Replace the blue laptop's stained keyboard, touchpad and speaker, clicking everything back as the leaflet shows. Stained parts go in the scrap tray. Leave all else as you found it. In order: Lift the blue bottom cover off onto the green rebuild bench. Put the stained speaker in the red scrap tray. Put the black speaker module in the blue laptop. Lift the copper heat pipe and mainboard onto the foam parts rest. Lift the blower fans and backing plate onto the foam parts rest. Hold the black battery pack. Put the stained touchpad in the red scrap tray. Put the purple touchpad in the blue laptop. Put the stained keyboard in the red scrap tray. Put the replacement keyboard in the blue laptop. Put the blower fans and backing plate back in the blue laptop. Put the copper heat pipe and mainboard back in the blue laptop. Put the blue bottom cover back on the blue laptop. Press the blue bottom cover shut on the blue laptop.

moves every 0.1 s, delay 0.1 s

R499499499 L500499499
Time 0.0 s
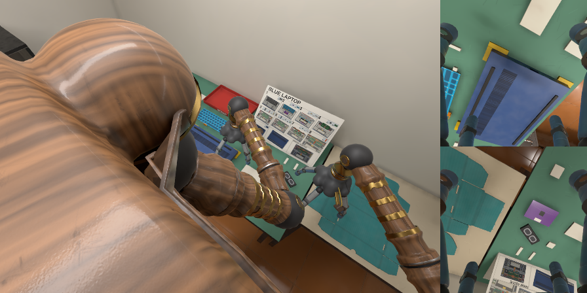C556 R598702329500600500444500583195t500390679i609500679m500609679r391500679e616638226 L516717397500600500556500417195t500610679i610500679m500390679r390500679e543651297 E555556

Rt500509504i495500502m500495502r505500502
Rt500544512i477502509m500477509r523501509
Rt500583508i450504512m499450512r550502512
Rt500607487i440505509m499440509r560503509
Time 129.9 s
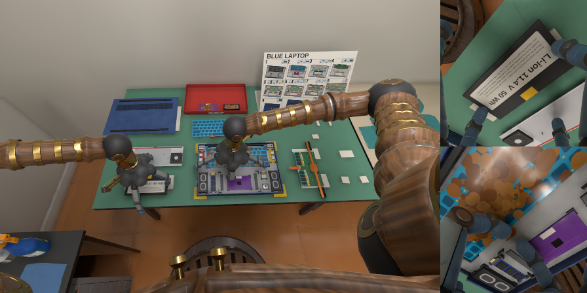C558 R509701348498600500501500400017t500482663i646500657m500519663r354500657e610600347 L424697332500600500400500498143t500583680i616500677m500420679r384500677e339584290 E490558

R501505499
hold
Rt500499501
hold
Rt500502501m500497500
Rt500504501m500495500
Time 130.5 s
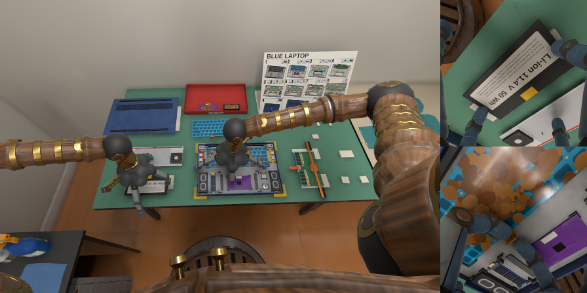C558 R509703349498600500501500400016t500482662i646500657m500518663r354500657e610601347 L424697332500600500400500498143t500583680i616500677m500420679r384500677e339584290 E490558

Rt500504501m500495500
Rt500505501m500495500
Rt500505501m500495500
Rt500505500m500495499
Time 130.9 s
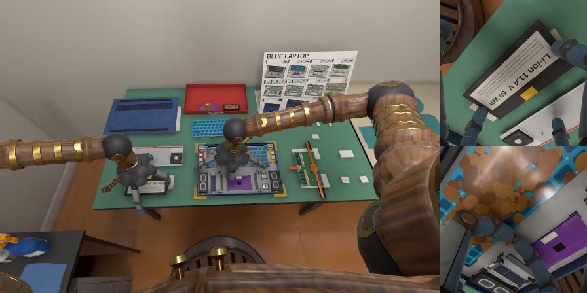C558 R509703349498600500501500400003t500489663i646500657m500512663r354500657e610601347 L424697332500600500400500498143t500583680i616500677m500420679r384500677e339584290 E490558

Rt500505500m500494499
Rt500502498i499500501m500495496r501500501
Rt500508492i494500505m500485487r505500505
Rt500514486i493500506m500477477r508500506
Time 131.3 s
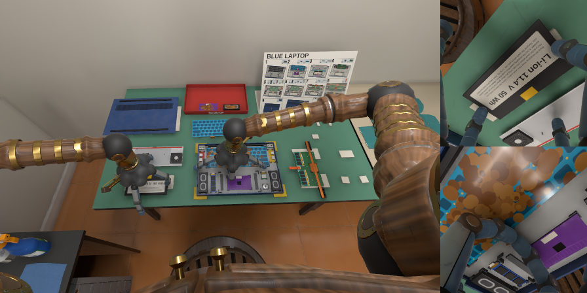C558 R509703349498600500501500400000t500492662i645500658m500509662r355500658e610601347 L424697332500600500400500498143t500583680i616500677m500420679r384500677e339584290 E490558

R500499499t500515486i492500506m500476477r508500506
Rt500515487i492500506r508500506
Ri492500506r508500506
R501499499i492500506r508500506
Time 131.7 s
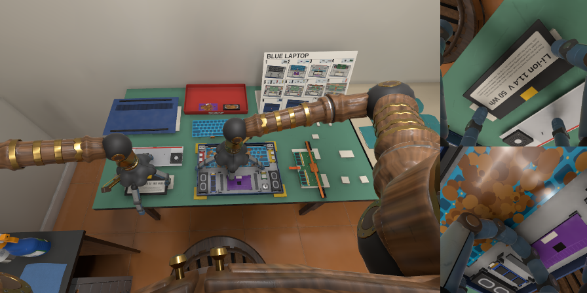C558 R509702349498600500501500400000t500493661i638500664m500508661r361500663e610601347 L424697332500600500400500498143t500583680i616500677m500420679r384500677e339584290 E490558

R501499499i492500505r508500506
R501499499i492500505r508500506
R500499499i492500505r508500505
R500499499i492500505r508500505
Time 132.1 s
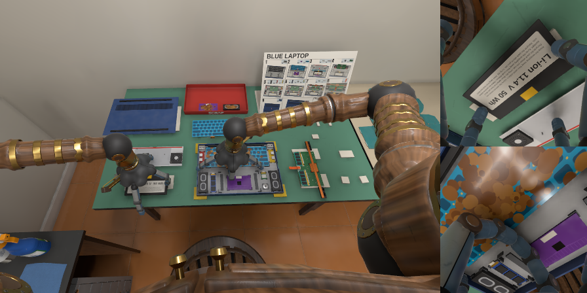C558 R509702349498600500501500400000t500493661i634500667m500508661r365500666e610601347 L424697332500600500400500498143t500583680i616500677m500420679r384500677e339584290 E490558

R501498499i492500505r508500505
R500495499i492500505r508500505
R500491499i492500505r508500505
R501482499i491500505r509500504
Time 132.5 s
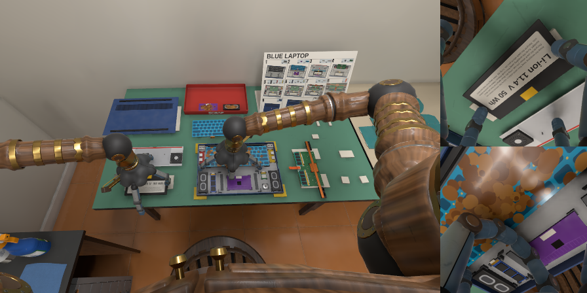C558 R509700348498600500501500400000t500493661i625500672m500508661r376500673e610599347 L424697332500600500400500498143t500583680i616500677m500420679r384500677e339584290 E490558

R501474499i491500504r506500503
R500480499i492500504r505500502
hold
hold
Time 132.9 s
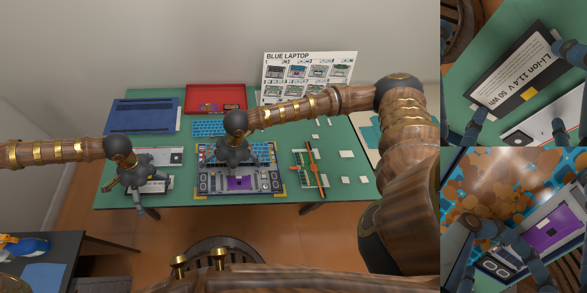C558 R509692348498600500501500400000t500493661i617500676m500508661r383500676e611596348 L424697332500600500400500498143t500583680i616500677m500420679r384500677e339584290 E490558

hold
Ri508500495r494500496
R501499499
Ri509500494
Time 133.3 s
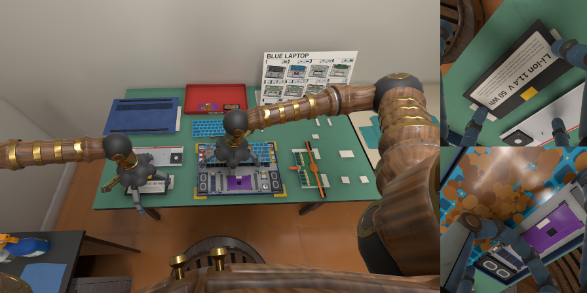C558 R509693348498600500501500400000t500493661i619500675m500508661r381500675e611596348 L424697332500600500400500498143t500583680i616500677m500420679r384500677e339584290 E490558

Ri510500493
Ri511500493
Ri511500492
Ri507500495
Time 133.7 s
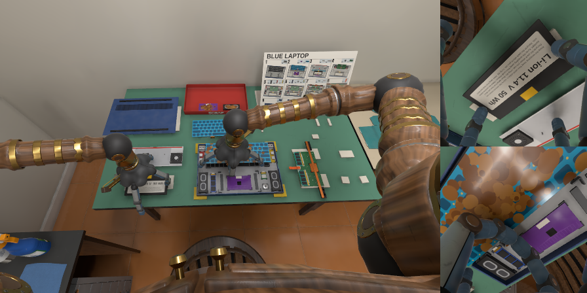C558 R509693348498600500501500400000t500493661i631500667m500508661r378500673e611596348 L424697332500600500400500498143t500583680i616500677m500420679r384500677e339584290 E490558

hold
hold
R496499510
R492498522
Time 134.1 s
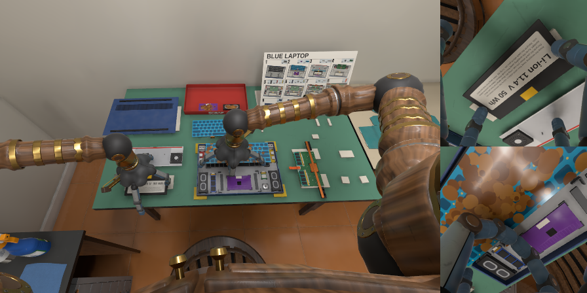C558 R509693350498600500501500400000t500493661i636500663m500509661r378500673e611595349 L424697332500600500400500498143t500583680i616500677m500420679r384500677e339584290 E490558

R487497534
R484497542
R482497546500500501500
R481496547500501501500
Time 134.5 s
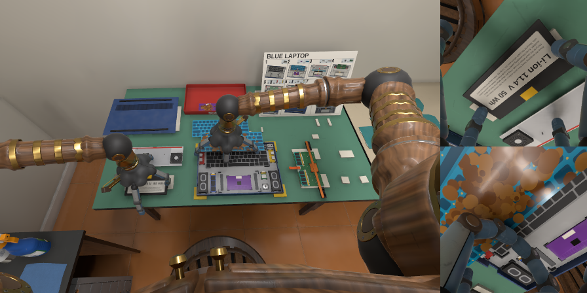C558 R503692365498600499501499400000t500493661i636500663m500509661r378500673e605594352 L424697332500600500400500498143t500583680i616500677m500420679r384500677e339584290 E490558

R482496548500501501500e474496513
R483496548e474496512
R485496549500500501500e473497511
R487497549e472499510
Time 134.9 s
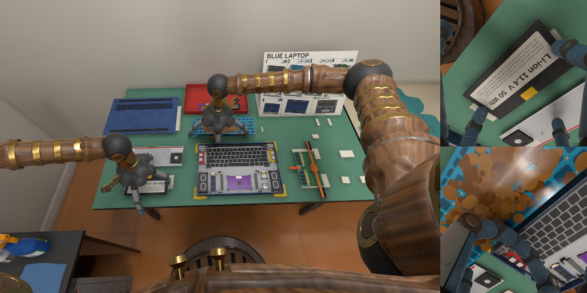C558 R495690389497600497501497400000t500493661i636500663m500508661r378500673e592592358 L424697332500600500400500498143t500583680i616500677m500420679r384500677e339584290 E490558

R490498550501501501500e472500509
R491498549e471500508
R494498550e469500508
R496498550e466500508
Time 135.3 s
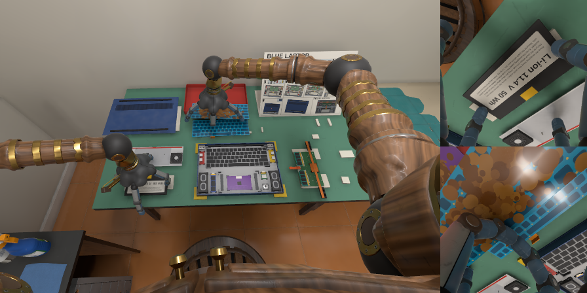C558 R491690409496600496500496400000t500493661i636500663m500508661r378500673e583592361 L424697331500600500400500498143t500583680i616500677m500420679r384500677e339584290 E490558

R498499551e465501506
R499499550e460503506
R500499546e458503505
R500498544e456507501
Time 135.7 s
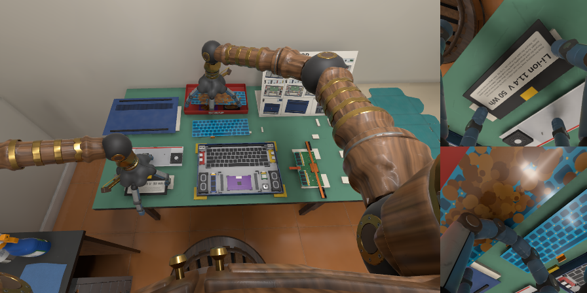C558 R490690431496600496500496400000t500493661i636500663m500508661r378500673e568592364 L424697331500600500400500498143t500583680i616500677m500420679r384500677e339584290 E490558

R501504536e455512498
R501514525e455512496
R501520514502500499500e461512495
R501521505
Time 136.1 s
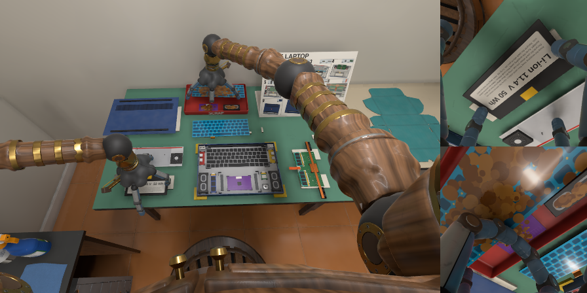C558 R490695446496600496500496400000t500493661i636500663m500508661r378500673e547596363 L424698331500600500400500498143t500583680i616500677m500420679r384500677e339584289 E490558

R502519500
R503513498
R502506498
hold
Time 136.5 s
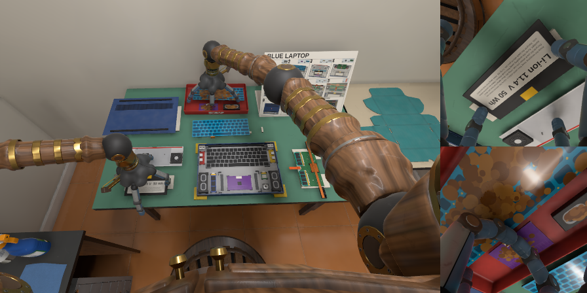C558 R490701446496600497500497400000t500493661i636500663m500508661r378500673e543599362 L424697331500600500400500498143t500583680i616500677m500420679r384500677e339584289 E490558

R501499498
hold
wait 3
R502498497
hold
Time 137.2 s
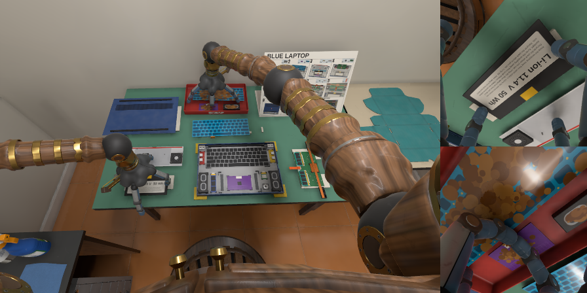C558 R490702447497600497500497400000t500493661i636500663m500508661r378500673e543599362 L424697331500600500400500498143t500583680i616500677m500420679r384500677e339584289 E490558

R502498497
hold
hold
R503498498t500511491m500483485
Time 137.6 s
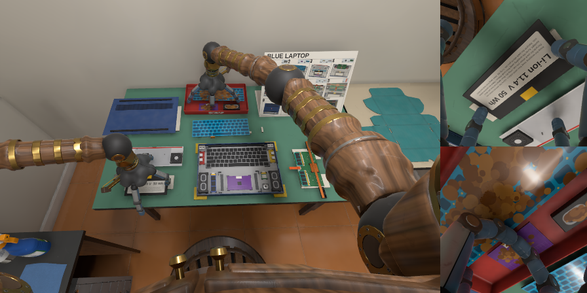C558 R490701446497600497500497400000t500493661i636500663m500508661r378500673e544600362 L424697331500600500400500498143t500583680i616500677m500420679r384500677e339584289 E490558

R505498498t500503497m500494496
R506496498t500499500m500501500
R506493498t500498500m500502500
R505484499t500498499m500502499
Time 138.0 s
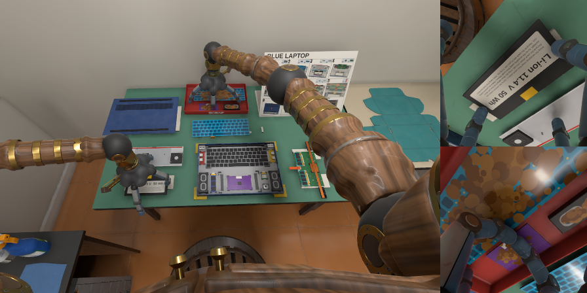C558 R491701446497600497500497400000t500491662i636500663m500510662r378500673e548599362 L424697331500600500400500498143t500583680i616500677m500420679r384500677e339584289 E490558

R503476499t500498499m500502499
R502472498t500494500i503500498m500506500r492500496
R502473498t500492501i506500497m500507501r489500494e504486504
R501483498t500494502i503500499r483500490
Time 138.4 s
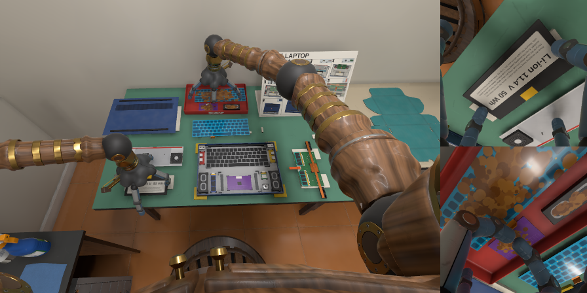C558 R492692446497600498500498400005t500488661i637500663m500513661r376500672e553596364 L424697331500600500400500498143t500583680i616500677m500420679r384500677e339584289 E490558

Ri505500497m500503501r486500490
Rt500499501r490500492
Ri504500498r494500495
Rt500499500i502500498
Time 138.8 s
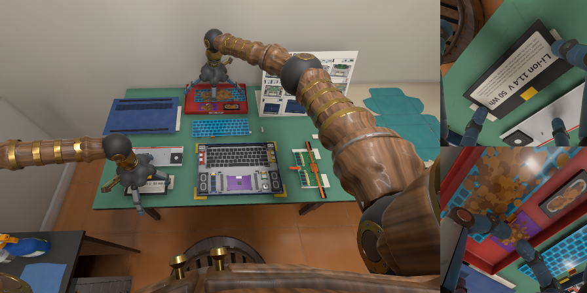C558 R492688446497600498500498400016t500482663i644500659m500518662r357500660e554593364 L424697331500600500400500498143t500583680i616500677m500420679r384500677e339584289 E490558

hold
R502498492
R501497481
R501497469501499499500i501500500
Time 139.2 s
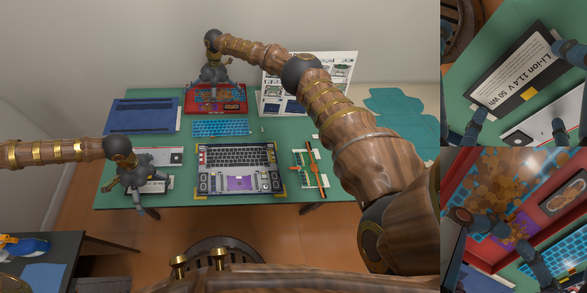C558 R492688445497600497500497400017t500481663i645500658m500518662r355500658e556593364 L424697331500600500400500498143t500583680i616500677m500420679r384500677e339584289 E490558

R501497459r499500500e532501498
R501497453501499499500e532500497
R501498450501499499500e529502496
R500500448500499499500e524504495
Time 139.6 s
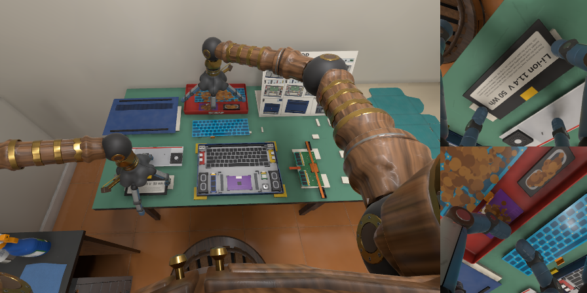C558 R492687426499600501501501400017t500481663i647500657m500518662r354500658e575593363 L424697331500600500400500498143t500583680i616500677m500420679r384500677e339584289 E490558

R501502448e521506494
R501503448e520507493
R501505448498499501500e518509493
R500505452e513509494
